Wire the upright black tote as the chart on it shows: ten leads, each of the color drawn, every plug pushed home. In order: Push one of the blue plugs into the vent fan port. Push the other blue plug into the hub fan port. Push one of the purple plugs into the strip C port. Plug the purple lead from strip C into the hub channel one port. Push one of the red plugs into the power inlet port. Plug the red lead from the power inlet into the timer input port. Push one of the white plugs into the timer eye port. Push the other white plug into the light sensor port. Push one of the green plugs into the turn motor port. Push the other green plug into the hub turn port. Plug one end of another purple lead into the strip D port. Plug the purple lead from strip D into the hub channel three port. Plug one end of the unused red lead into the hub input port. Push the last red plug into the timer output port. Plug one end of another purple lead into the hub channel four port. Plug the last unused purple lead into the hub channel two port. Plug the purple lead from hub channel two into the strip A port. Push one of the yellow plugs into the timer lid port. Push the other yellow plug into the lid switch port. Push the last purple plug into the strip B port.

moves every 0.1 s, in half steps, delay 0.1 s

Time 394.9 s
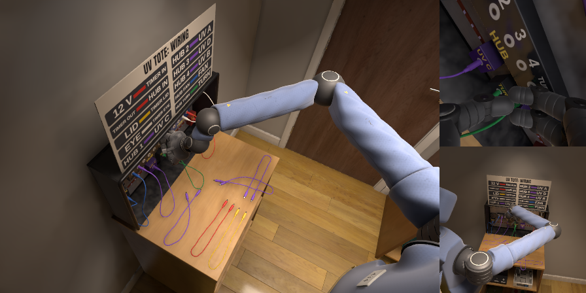C552 R458741432447573543474437573000t500490659i515504659m485507660e601658441

R498486492498510523500e545572507
R499486494498510525500t500508495i500497498e548580502
R496486493496510526500t500509495i500497498m500494497e549582500
R497486495496508526500m500494496e553578497
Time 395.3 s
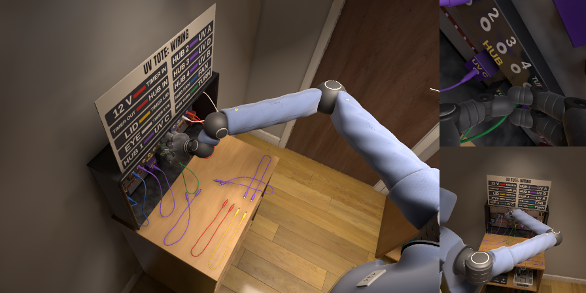C552 R458739430439565545488436576000t500490659i515503658m485507660e609671441

R494488493497508528500t500510494i500496498m500493496e554576495
R492490500497506521500e542562494
R487492505t500511493m500492496e519542493
R485494506e507526494
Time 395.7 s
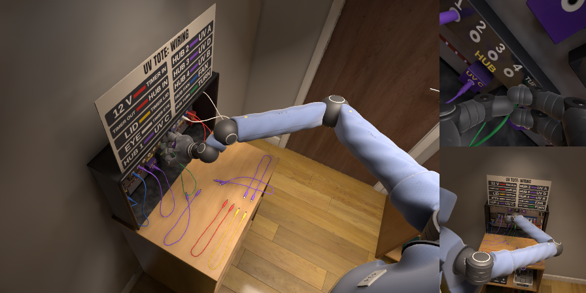C552 R457737430432557547503438579000t500490659i515502658m485507659e618686440

R483494506e499508496
R487496505
hold
hold
